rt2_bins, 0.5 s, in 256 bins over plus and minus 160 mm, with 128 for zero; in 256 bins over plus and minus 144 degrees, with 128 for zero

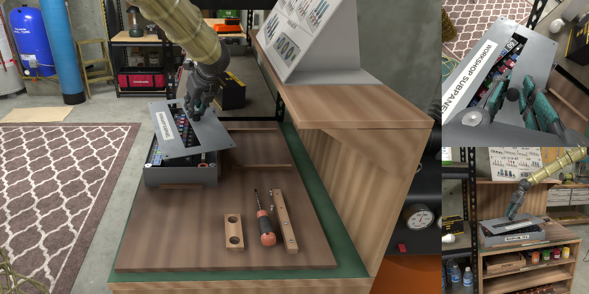R 807 20 161, -1 58 -82, 100 3 1, 25. Camera 471 -844 558, 38 77 -50, 90 -44 1

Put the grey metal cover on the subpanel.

0 129 128 120 128 128 116 225
